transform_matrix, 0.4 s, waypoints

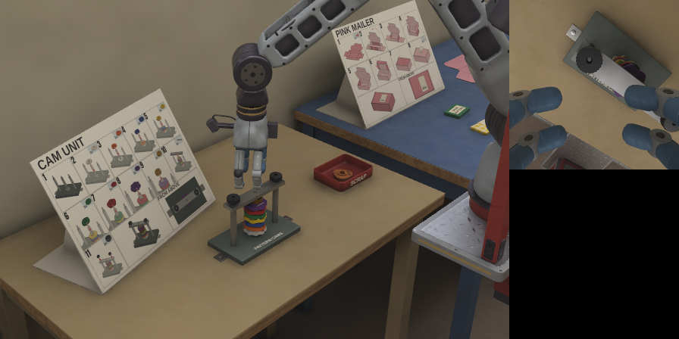R 661 416 960, 0 0 -100, 62 -78 0, 48, tips 18 -32 132, 18 32 132, -18 32 132, -18 -32 132. Base. Camera -291 1374 1746, 61 -62 -49, -71 -70 1
matrix: 0.782 0.624 0.004 0.661 0.624 -0.782 0.001 0.416 0.004 0.002 -1.000 0.960; gripper: 0.048; thumb: 0.018 -0.032 0.132; index: 0.018 0.032 0.132; middle: -0.018 0.032 0.132; ring: -0.018 -0.032 0.132
base: 0.000 0.000 0.000

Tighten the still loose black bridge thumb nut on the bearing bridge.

matrix: 0.783 0.622 0.004 0.629 0.622 -0.783 0.001 0.377 0.004 0.002 -1.000 1.014; gripper: 0.059; thumb: 0.018 -0.038 0.139; index: 0.018 0.038 0.139; middle: -0.018 0.038 0.139; ring: -0.018 -0.038 0.139
